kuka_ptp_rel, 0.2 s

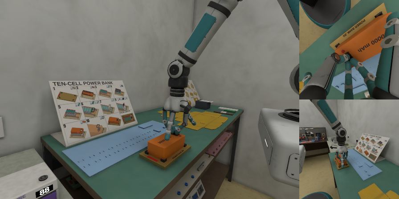R joints 5 15 131 0 33 2, 448 -33 77, 0 0 -100, 99 -13 0, 5, tips 0 -11 147, 113 -36 129, 7 7 145, -7 6 145, -113 -37 129. Torso joints 647. Base. Camera 221 526 305, 53 -83 -16, -84 -54 3

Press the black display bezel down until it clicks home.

GRIP(7.9)
SET_middle({middle_x -1.5, middle_y 2.4, middle_z 0.2})
SET_ring({ring_x 1.1, ring_y 2.2, ring_z 0.5})
